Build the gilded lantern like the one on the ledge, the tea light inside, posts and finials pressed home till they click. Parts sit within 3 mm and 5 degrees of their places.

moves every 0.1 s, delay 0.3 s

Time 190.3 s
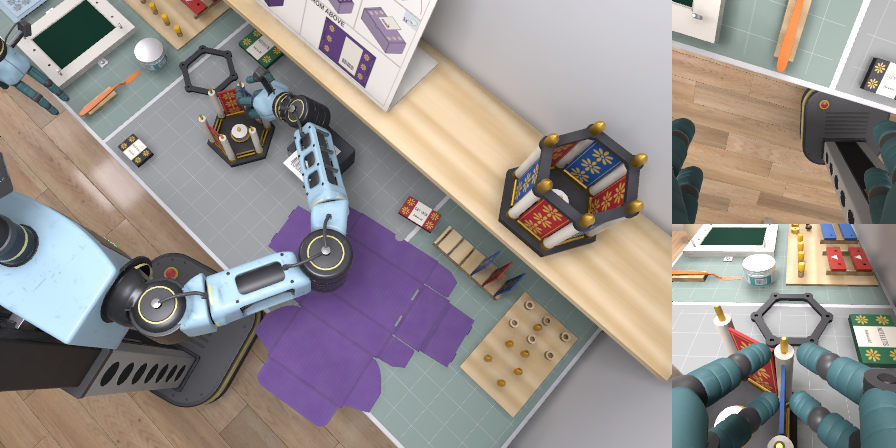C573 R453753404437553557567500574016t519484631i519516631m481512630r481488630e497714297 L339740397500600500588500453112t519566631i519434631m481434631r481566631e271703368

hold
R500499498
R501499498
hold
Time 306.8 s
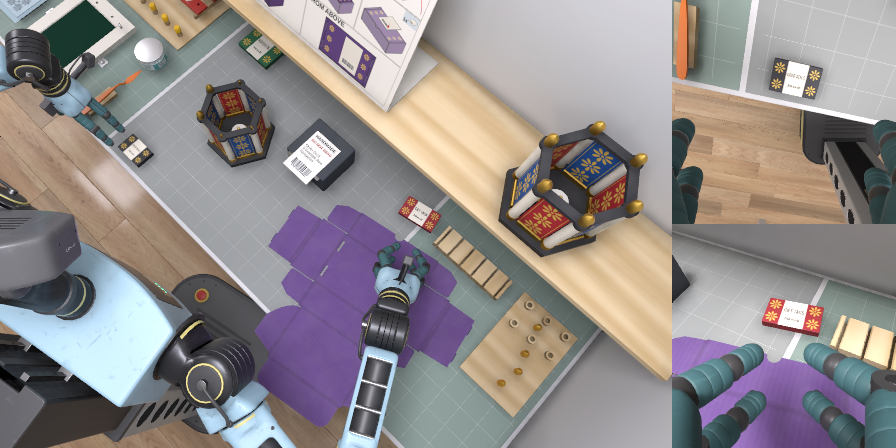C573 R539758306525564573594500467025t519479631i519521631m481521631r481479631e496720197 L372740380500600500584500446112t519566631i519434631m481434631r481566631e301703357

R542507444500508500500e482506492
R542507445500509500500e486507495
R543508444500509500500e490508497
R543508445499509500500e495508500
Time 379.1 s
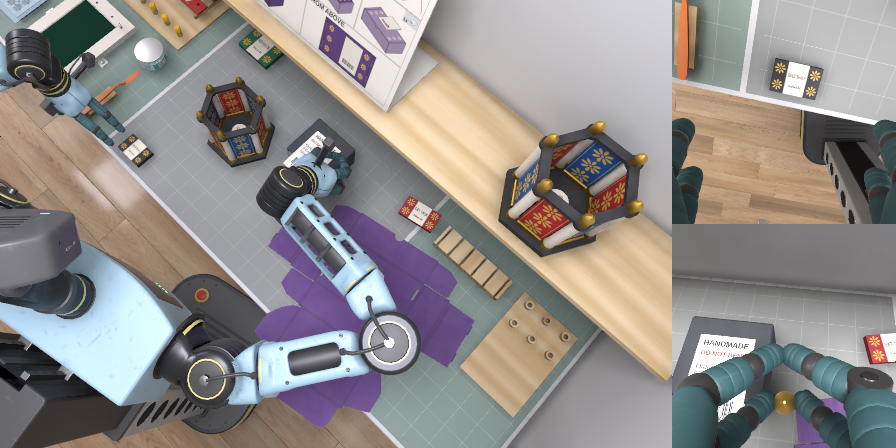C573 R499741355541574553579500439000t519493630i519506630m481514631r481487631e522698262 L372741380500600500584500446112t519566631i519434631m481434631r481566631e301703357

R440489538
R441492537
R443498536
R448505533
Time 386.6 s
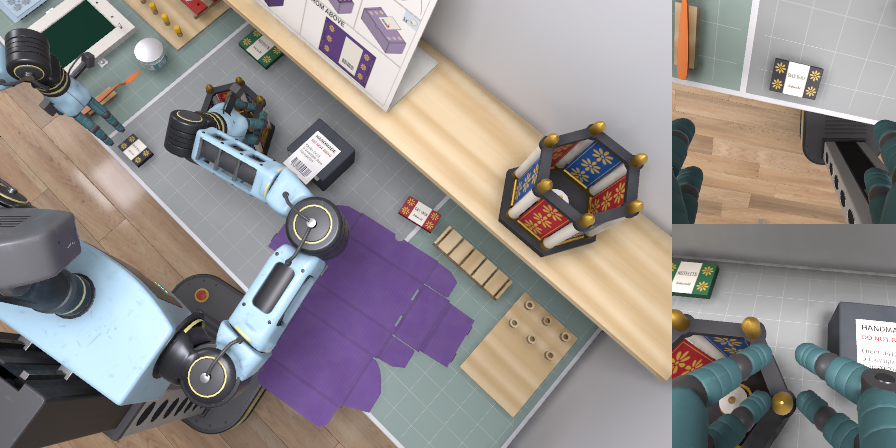C573 R457746383541574553579500439014t519485631i519515631m481516631r481483631e495696306 L372740380500600500584500446112t519566631i519434631m481434631r481566631e301703357

R501492498m500499500
R500489498t500501500m500498500r500503500
R500487499
R500490499m500499500
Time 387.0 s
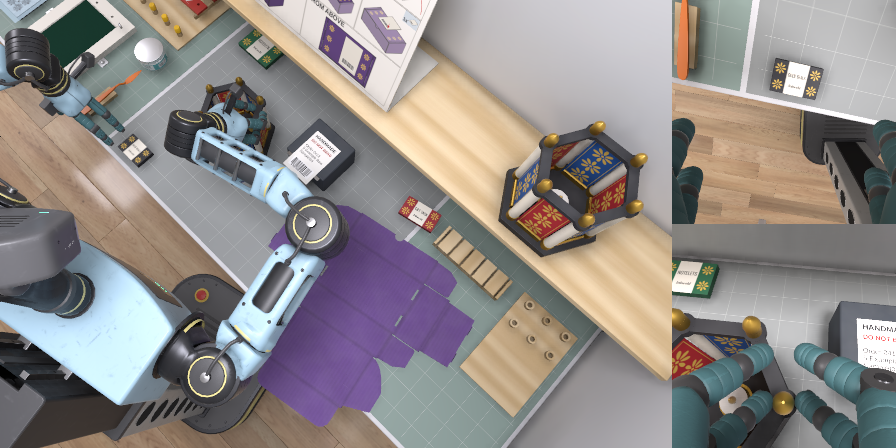C573 R457745383541574553579500439012t519486631i519514631m481515631r481484631e495696306 L372740380500600500584500446112t519566631i519434631m481434631r481566631e301703357

Rr500501500
Rr500499500
Rr500499500
hold
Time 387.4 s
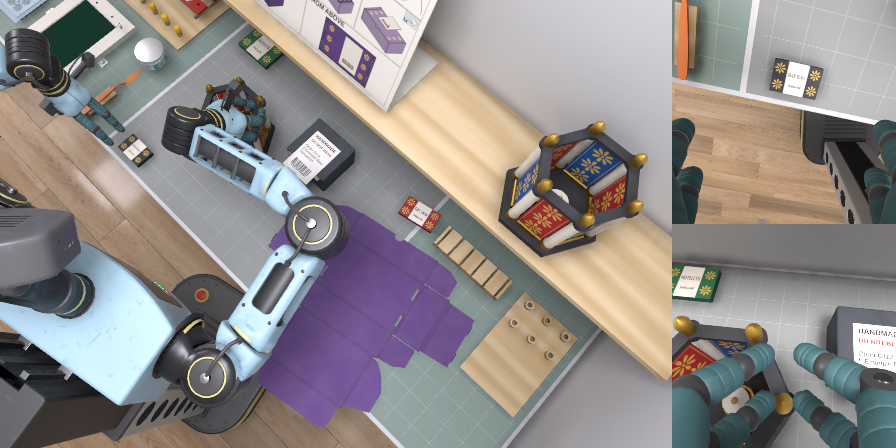C573 R457742383541574553579500439011t519487631i519514631m481514631r481487631e495695306 L372740380500600500584500446112t519566631i519434631m481434631r481566631e301703357

hold
R498490496t500488500i500511500m500512500r500488500
R495480491t500476500i500523500m500524500r500476500
R487469481t500477500i500523500m500523500
R479465470
R471465460e492477498
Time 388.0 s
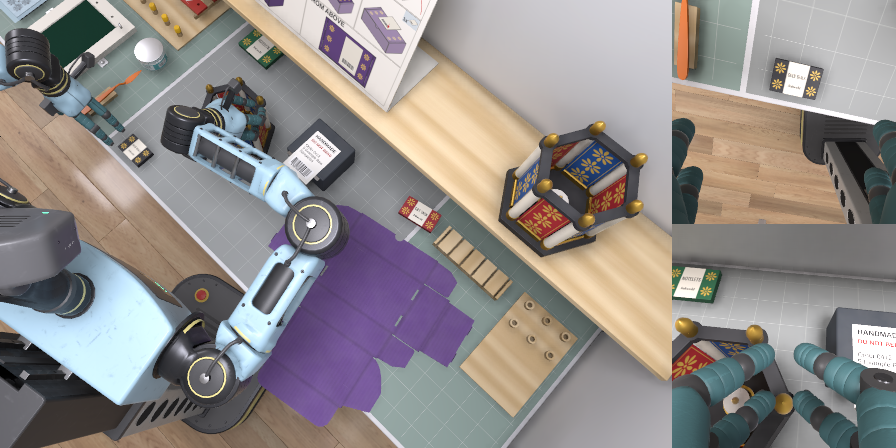C573 R457740382541574553579500439021t519481631i519518631m481518631r481482632e495694305 L372741380500600500584500446112t519566631i519434631m481434631r481566631e301703357

R467468455e489474498
R466471454e485466496
R467475455e481459492
R473481462e482463492
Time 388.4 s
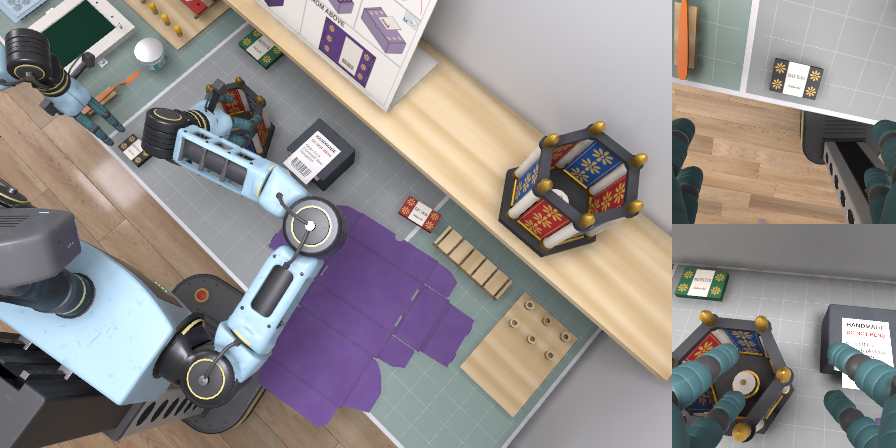C573 R451731375540574553580500439058t519462631i519537631m481537631r481463631e494689305 L372741380500600500584500446112t519566631i519434631m481434631r481566631e301703357

R480487471e485471492
R489492482e490482495
R495496491
hold
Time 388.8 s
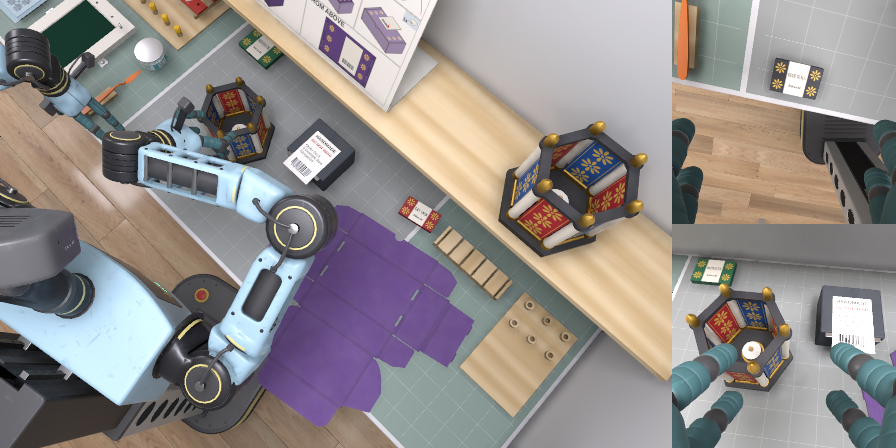C573 R440722360541574554580500440060t519462631i519538631m481538631r481463631e488675302 L371741380500600500584500446112t519566631i519434631m481434631r481566631e301703357

hold
hold
hold
hold
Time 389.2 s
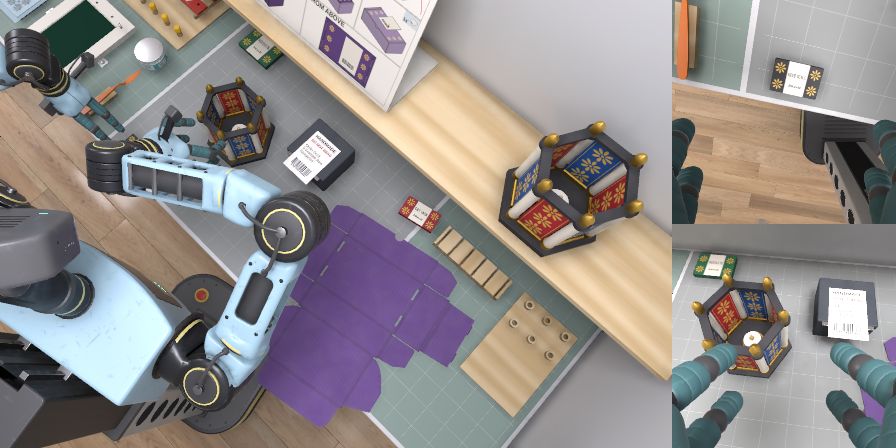C573 R438720357541574553579500439060t519462631i519538631m481538631r481463631e487672301 L371741380500600500584500446112t519566631i519434631m481434631r481566631e301703357

hold
hold
hold
hold
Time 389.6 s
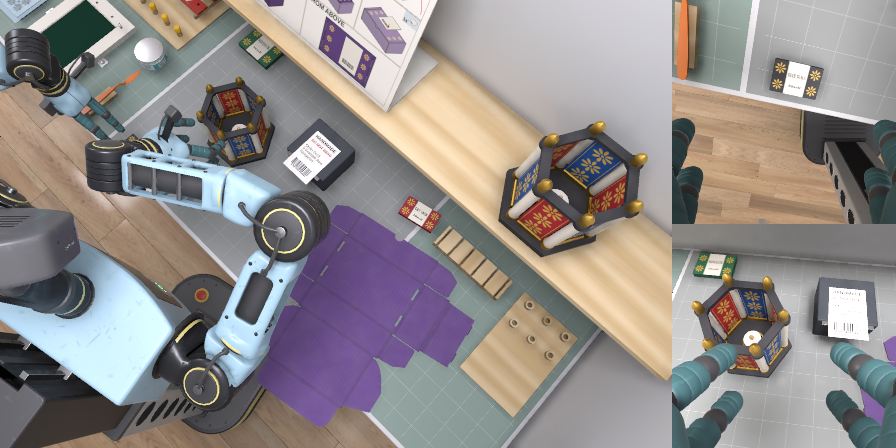C573 R437720357541574553579500439060t519462631i519538631m481538631r481463631e487672301 L371741380500600500584500446112t519566631i519434631m481434631r481566631e301703357

hold
hold
hold
hold
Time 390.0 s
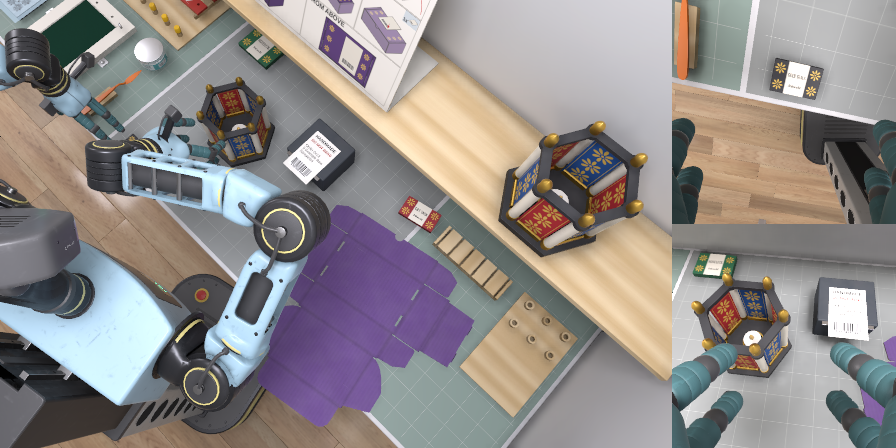C573 R437720357541574553579500439060t519462631i519538631m481538631r481463631e487672301 L371741380500600500584500446112t519566631i519434631m481434631r481566631e301703357

done
